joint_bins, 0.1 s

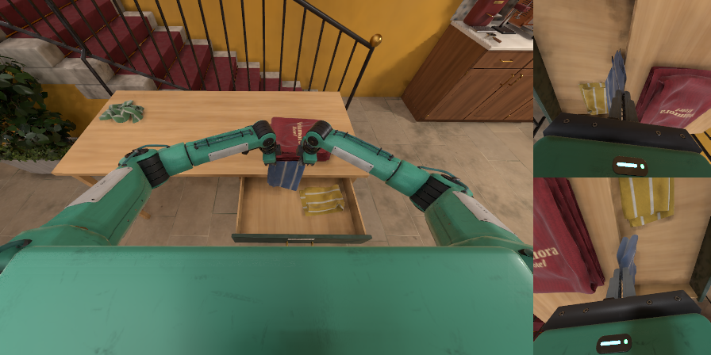R joints 50 34 -67 93 55 -79 -39, 618 -156 963, 16 12 -98, -99 0 -16, 4. L joints 60 16 -80 83 58 -72 -25, 616 -33 967, 16 -21 -96, 99 -1 17, 3. Torso joints 829. Base. Head 0 57. Camera 127 -1 1606, 54 0 -84, 0 -100 0

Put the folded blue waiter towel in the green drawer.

127 127 128 125 127 130 127 4 127 127 127 125 128 130 127 7 127 128 128 128 128 128
